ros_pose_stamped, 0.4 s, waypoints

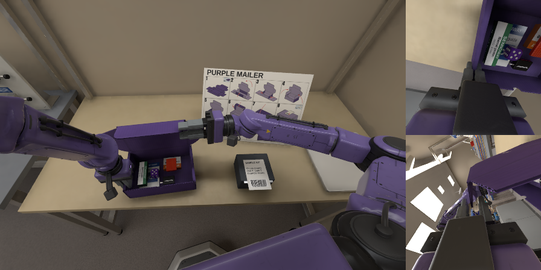R 463 -54 234, 14 99 0, -19 2 -98, 26. L 426 170 62, 0 0 -100, -14 -99 0, 9. Base. Head -16 52. Camera 122 -21 644, 59 -17 -79, -27 -96 0
right_pose: {position: {x: 0.4633, y: -0.0544, z: 0.2337}, orientation: {x: -0.699, y: 0.118, z: 0.017, w: 0.705}}
right_gripper: {position: 0.0258}
left_pose: {position: {x: 0.4258, y: 0.1696, z: 0.0624}, orientation: {x: 0.998, y: -0.070, z: 0.001, w: 0.002}}
left_gripper: {position: 0.0085}
base: {forward: 0.0000, left: 0.0000, turn_left: 0.000}
head: {pan: -0.278, tilt: 0.908}

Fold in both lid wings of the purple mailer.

right_pose: {position: {x: 0.4621, y: -0.1092, z: 0.2276}, orientation: {x: -0.689, y: 0.156, z: 0.056, w: 0.706}}
left_pose: {position: {x: 0.4258, y: 0.1697, z: 0.0622}, orientation: {x: 0.998, y: -0.070, z: 0.001, w: 0.001}}
left_gripper: {position: 0.0002}
head: {pan: -0.275, tilt: 0.906}
